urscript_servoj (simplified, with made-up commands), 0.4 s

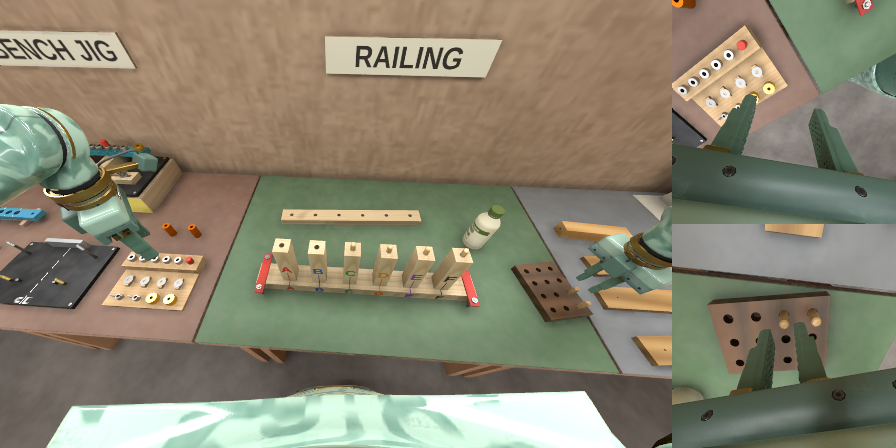R joints 60 86 -82 82 -109 74 49, 343 -605 905, 0 0 -100, -97 -25 0, 21. L joints 50 68 -39 121 132 -134 43, 378 352 1055, -1 1 -100, -78 -63 1, 53. Torso joints 388. Base. Head -1 52. Camera 125 -2 1418, 62 -1 -78, -2 -100 0
right: servoj([1.0451, 1.5093, -1.4378, 1.4230, -1.8968, 1.2959, 0.8628])
right: rq_move(207)
left: servoj([0.8785, 1.1938, -0.6744, 2.1106, 2.2967, -2.3450, 0.7536])
left: rq_move(133)
set_torso([0.388])
set_base([0.000, 0.000, 0.0000])
set_head([-0.0231, 0.8994])

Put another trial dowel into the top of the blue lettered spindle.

right: servoj([1.0133, 1.4836, -1.4508, 1.3975, -1.8759, 1.2399, 0.8802])
left: rq_move(132)
set_base([0.000, 0.000, 0.0003])
